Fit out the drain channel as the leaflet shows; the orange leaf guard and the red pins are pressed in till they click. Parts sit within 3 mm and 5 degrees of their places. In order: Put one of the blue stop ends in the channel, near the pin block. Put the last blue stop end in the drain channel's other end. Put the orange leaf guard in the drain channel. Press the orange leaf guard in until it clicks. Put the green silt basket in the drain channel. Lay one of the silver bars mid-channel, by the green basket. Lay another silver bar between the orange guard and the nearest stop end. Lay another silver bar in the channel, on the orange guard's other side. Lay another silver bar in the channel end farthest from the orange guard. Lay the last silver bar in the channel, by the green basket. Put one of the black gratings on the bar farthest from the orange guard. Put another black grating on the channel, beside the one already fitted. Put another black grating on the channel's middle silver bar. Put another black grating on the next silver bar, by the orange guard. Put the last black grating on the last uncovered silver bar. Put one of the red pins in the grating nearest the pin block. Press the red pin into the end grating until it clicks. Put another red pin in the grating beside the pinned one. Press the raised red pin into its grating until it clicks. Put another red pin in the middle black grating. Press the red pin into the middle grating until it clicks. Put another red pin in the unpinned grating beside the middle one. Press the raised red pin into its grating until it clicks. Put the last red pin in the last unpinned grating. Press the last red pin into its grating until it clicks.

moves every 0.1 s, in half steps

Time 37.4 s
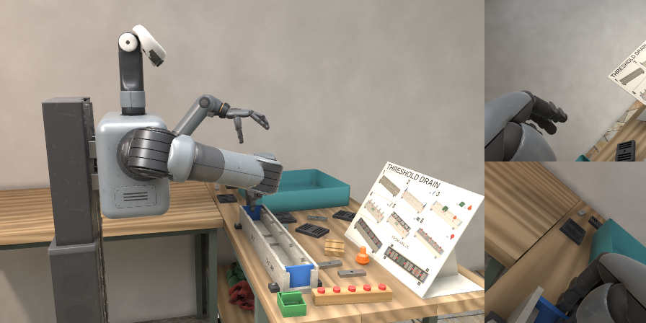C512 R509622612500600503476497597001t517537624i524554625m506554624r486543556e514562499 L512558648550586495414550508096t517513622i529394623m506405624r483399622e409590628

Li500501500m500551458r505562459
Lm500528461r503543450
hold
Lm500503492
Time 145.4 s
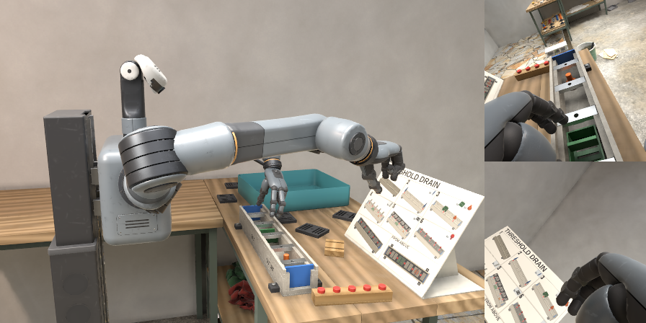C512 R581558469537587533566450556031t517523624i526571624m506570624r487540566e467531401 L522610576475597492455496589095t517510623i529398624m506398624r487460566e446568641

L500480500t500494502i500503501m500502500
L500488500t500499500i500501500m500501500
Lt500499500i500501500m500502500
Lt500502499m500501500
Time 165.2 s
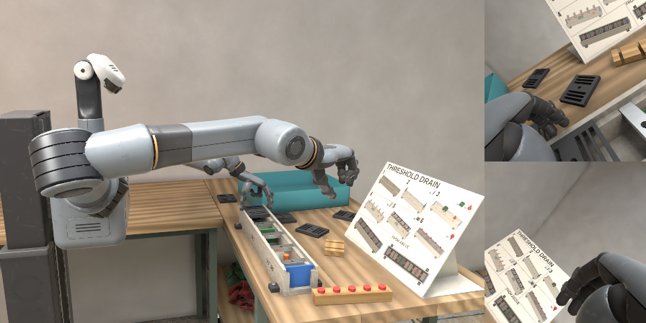C512 R553558458538587532568450554031t517523624i526571624m506570624r487540566e437531393 L513617600504599487403501476087t517505624i528402625m506401625r487460566e404569638

L499476502
L491454508t500502500i500498500m500498500
L463458534502500501500
L436476563504500501500
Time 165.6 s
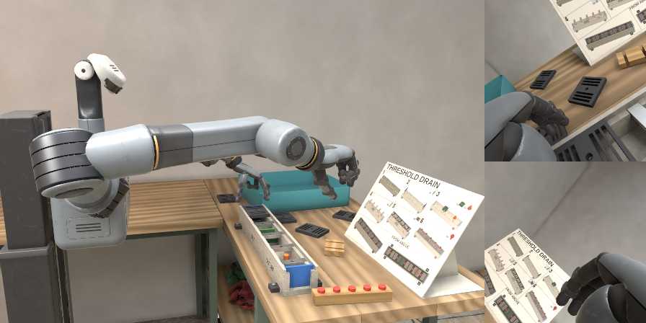C512 R553558458538587532568450554031t517523624i526571624m506570624r487540566e437531393 L508610605504599488403501476091t517507624i528400625m506400625r487460566e399562638

L424496583506500502500
L425512591506500502500
L434516602504502501500e456362447
L443516607506502502500e475404452
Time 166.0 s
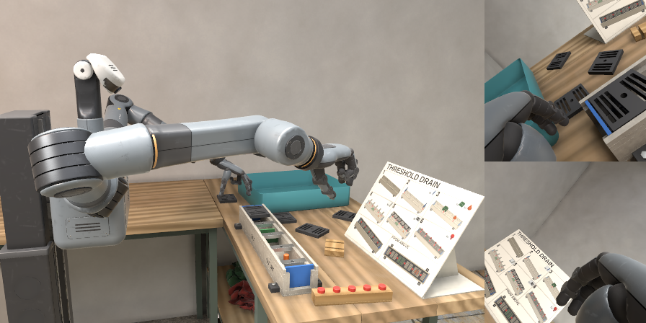C512 R553558458538587532568450554031t517523624i526571624m506570624r487540566e437531393 L492611626503600492403501477091t517507624i528400625m506399625r487460566e384532631

L454512613
L460516618504500501500
L470514622506500502500
L477512622506500502500
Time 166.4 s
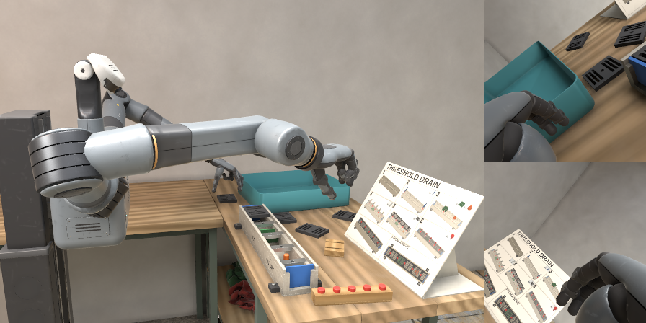C512 R553558458538587532568450554031t517523624i526571624m506570624r487540566e437531393 L484614652502600496403501477091t517507624i528400625m506399625r487460566e382526627

L484512620504500501500
L489512622504500501500
L493512620506502502500
L496516612506502500500
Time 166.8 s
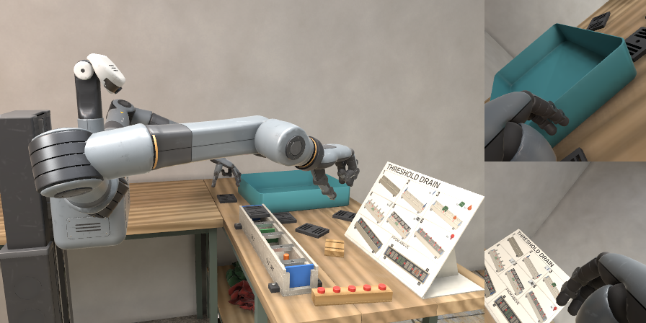C512 R553558458538587532568450554031t517523624i526571624m506570624r487540566e437531393 L482617679501600499403501478091t517507624i528400625m506399625r487460566e385537633

L500536584
L501552551504500501500
L499552523
L499538507
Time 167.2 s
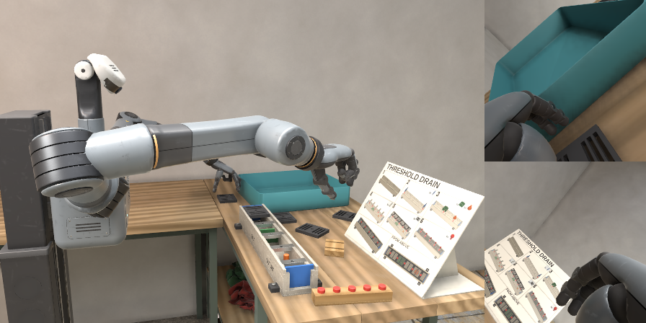C512 R553558458538587532568450554031t517523624i526571624m506570624r487540566e437531393 L481627689501600500402501478091t517507624i528400625m506399625r487460566e389548637

L500520500
L498506499
hold
hold
L500500500
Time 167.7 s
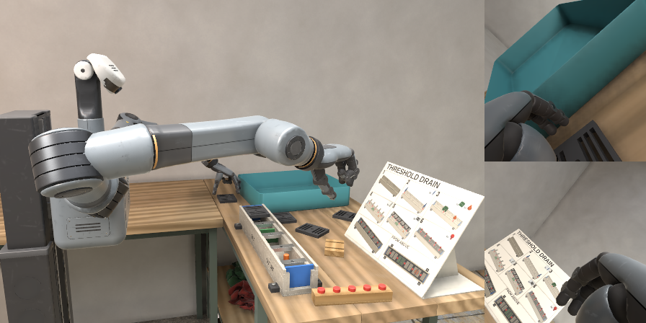C512 R553558458538587532568450554031t517523624i526571624m506570624r487540566e437531393 L481629689501600501402501478091t517507624i528400625m506399625r487460566e389549637

L500504500
L502508501
L502510501500498500500
L502510501
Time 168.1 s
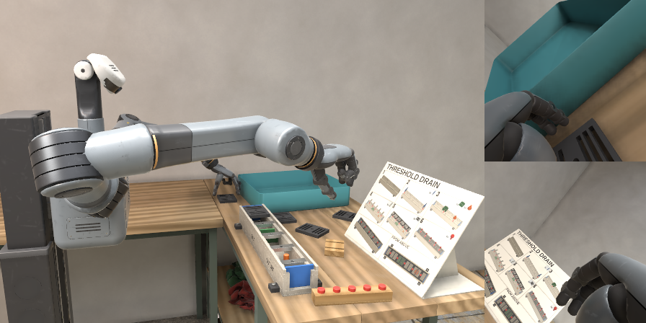C512 R553558458538587532568450554031t517523624i526571624m506570624r487540566e437531393 L482631689501600501403501477091t517507624i528400625m506399625r487460566e390550637

L500510500
L500510500
L500510500
L500510500
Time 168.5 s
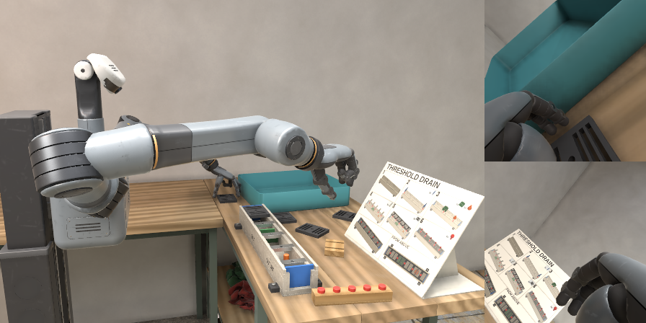C512 R553558458538587532568450554031t517523624i526571624m506570624r487540566e437531393 L482633689501600501403501477091t517507624i528400625m506399625r487460566e390552637

L500510500
L500510500
L500510500
L500512500
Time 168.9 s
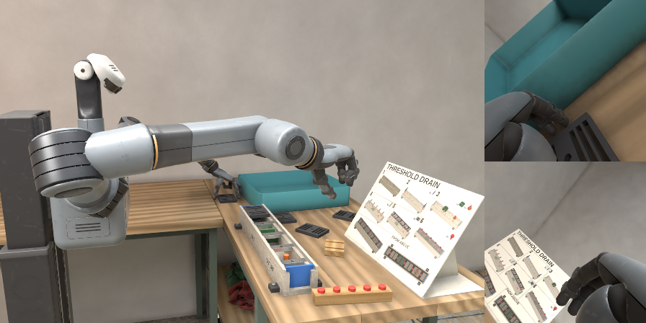C512 R553558458538587532568450554031t517523624i526571624m506570624r487540566e437531393 L482636689501600501403501477091t517507624i528400625m506399625r487460566e390553638

L500512500
L500510500
L500500500
hold
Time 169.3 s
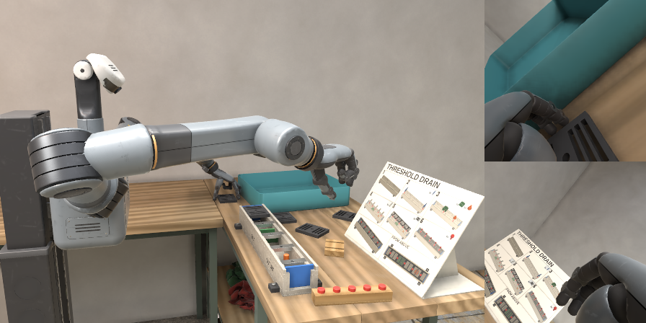C512 R553558458538587532568450554031t517523624i526571624m506570624r487540566e437531393 L482636689501600501403502477092t517507624i528400625m506399625r487460566e391554638

L500500500t500499500
hold
hold
hold
L499502502
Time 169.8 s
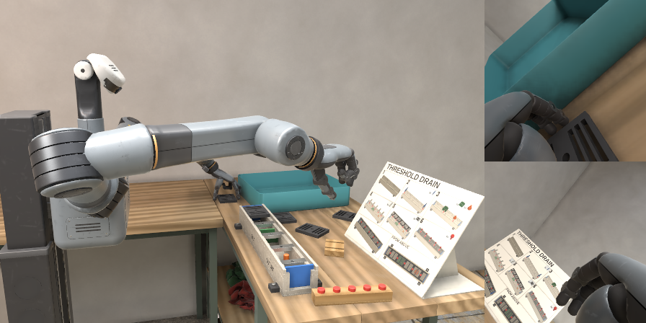C512 R553558458538587532568450554031t517523624i526571624m506570624r487540566e437531393 L482636689501600501403501477091t517507623i528400625m506399625r487460566e391553638

L499504502t500497500i500502500m500503500
Lt500494500i500504500m500505500
Li500504500
Lt500495500i500504500m500505500
Lt500494500i500504500m500505500
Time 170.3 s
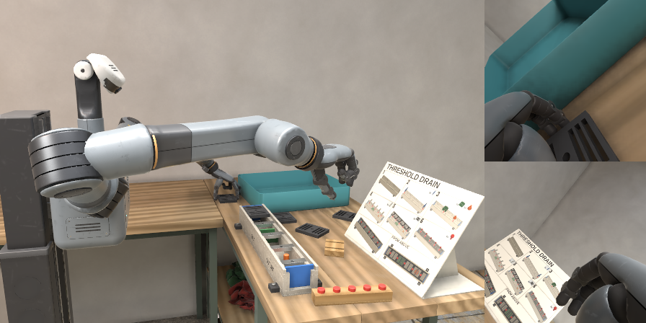C512 R553558458538587532568450554031t517523624i526571624m506570624r487540566e437531393 L482636689501600501403502477083t517502623i528405625m506402624r487460566e391554638

Lt500493500m500506500
Li500499500m500506501
Lt500492501m500505501
Lt500497501i500500499m500501500
Lt500490501i500505501m500504500r500500499
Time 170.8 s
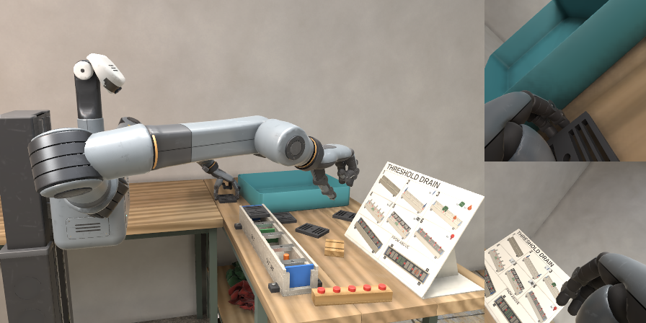C512 R553558458538587532568450554031t517523624i526571624m506570624r487540566e437531393 L481636689501600501403502477076t517498623i528405625m506406625r487460566e391554638

Lt501482500i499509501m500509499r500500497
Lt501476499i499511501m500512499
Lt501476499r500500497
Lr500500497
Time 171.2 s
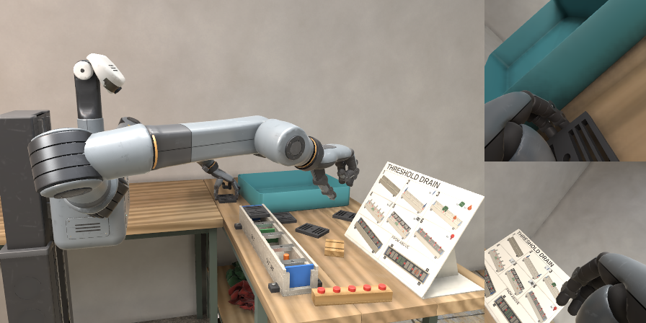C512 R553558458538587532568450554031t517523624i526571624m506570624r487540566e437531393 L481636689501600501403501477073t517497624i528408625m506408624r487460563e391554638

Lr500500497
Lr500500497
Lr500500497
L502500501
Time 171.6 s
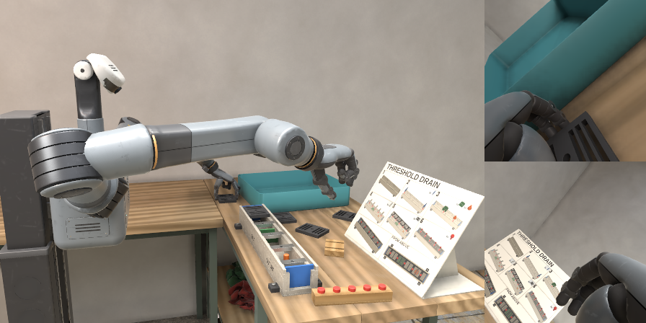C512 R553558458538587532568450554031t517523624i526571624m506570624r487540566e437531393 L481636689501600501403501477073t517497624i528408625m506408624r487460559e391554638

L500482500r500499498
L501456498
L504414498
L503380490r500499499
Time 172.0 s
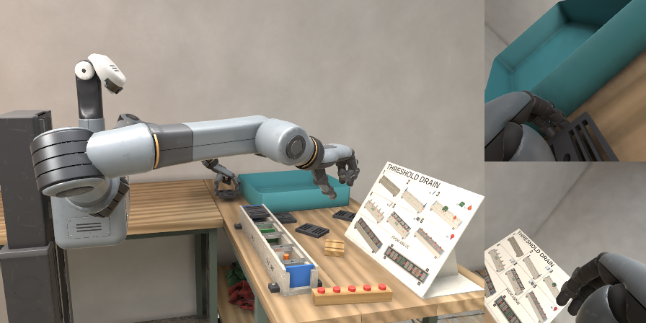C512 R553558458538587531568450554031t517523624i526571624m506570624r487540566e437531393 L482627689501600500403501477073t516496624i528407625m506407624r487459558e389548637

L510378464498500499500
L520398433
L529438404496500499500
L538470385496500499500
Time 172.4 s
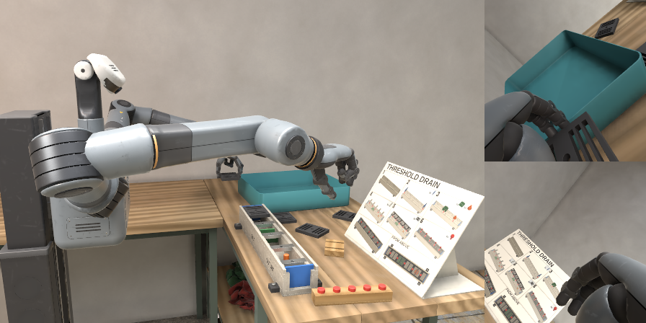C512 R553558458538587532568450554031t517523624i526571624m506570624r487540566e437531393 L486606676502600499403502477073t516496624i528407625m506407624r487458557e385536632

L538490378496500499500
L540496376496500499500
L540498376496500499500
L540496376494500498500
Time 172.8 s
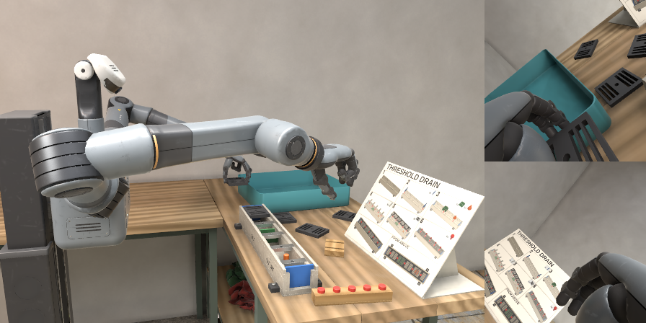C512 R553558458538587532568450554031t517523624i526571624m506570624r487540566e437531393 L495606649502600496403501477073t516496624i528407625m506407624r487458557e384534632

L538496375494500498500
L540496376494500498500
L541496378494500498500
L540496379496500499500e554586523
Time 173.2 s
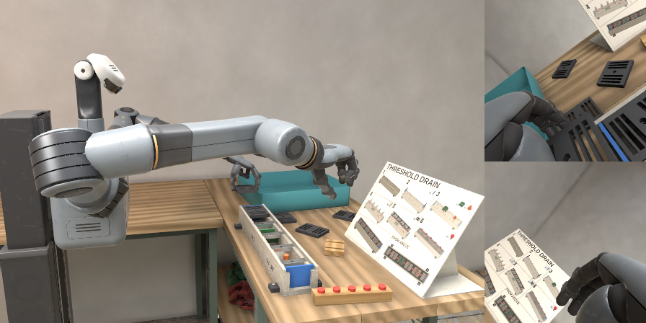C512 R553558458538587532568450554031t517523624i526571624m506570624r487540566e437531393 L504606621503600492403501477073t516496624i528408625m506407624r487458557e390546636

L540496376496500499500t503477499r500499500
L540494376494500498500
L540496376494500498500
L539498381495502496500
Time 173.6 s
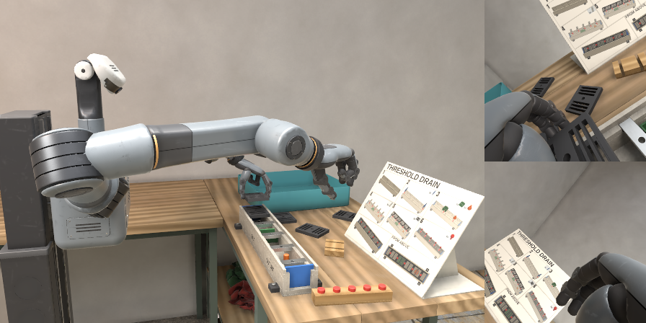C512 R553558458538587531568450554031t517523624i526571624m506570624r487540566e437531393 L513606594504599489403501476073t517496624i528407625m506407624r486457557e407566638

L533512397497502497500
L526528420496500499500
L513536454
L504534483
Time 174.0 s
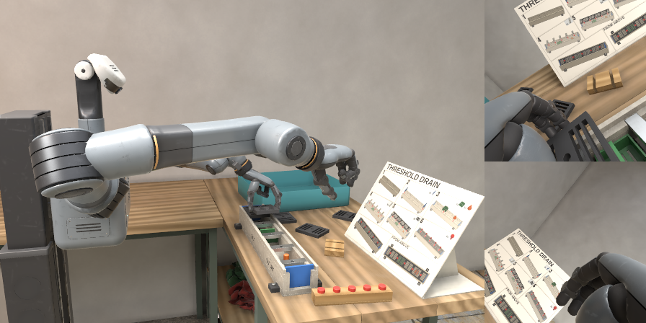C512 R553558458538587532568450554031t517523624i526571624m506570624r487540566e437531393 L520611576505599486403501477073t517496624i528407625m506407624r486457557e421577633

L500520497
L497504500
hold
hold
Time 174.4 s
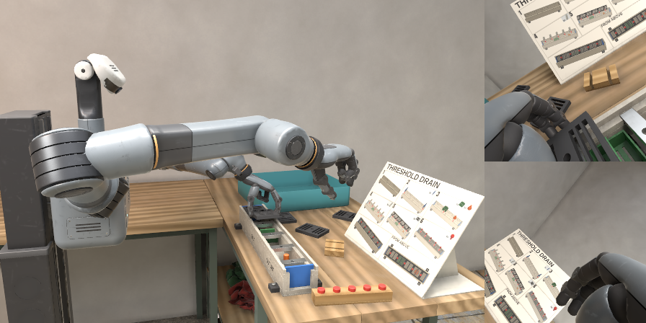C512 R553558458538587532568450554031t517523624i526571624m506570624r487540566e437531393 L519614576505599486403502477073t517496624i528407625m506407624r486457557e421579632

hold
L496498502
L493500502
L494502500
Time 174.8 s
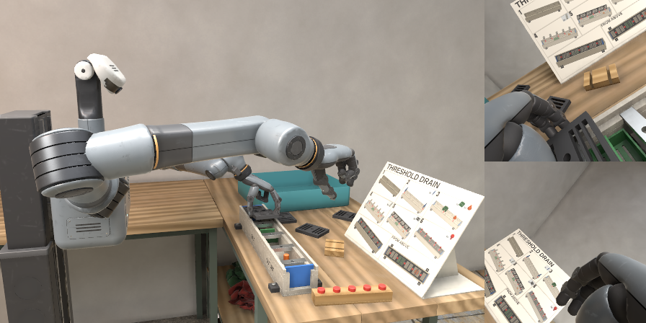C512 R553558458538587532568450554031t517523624i526571624m506570624r487540566e437531393 L519615576505599486403502477073t517496624i528407625m506407624r486457557e420579633

L496504499
L498506499
L500506500
L500506500
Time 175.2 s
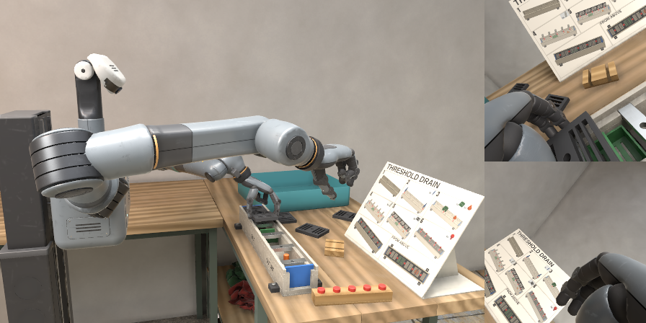C512 R553558458538587532568450554031t517523624i526571624m506570624r487540566e437531393 L519616576505599486403502477073t517496624i528407625m506407624r486457557e420579633

L498506499
L498506499
L499508502t501477499e500498500
L500496500500500500500
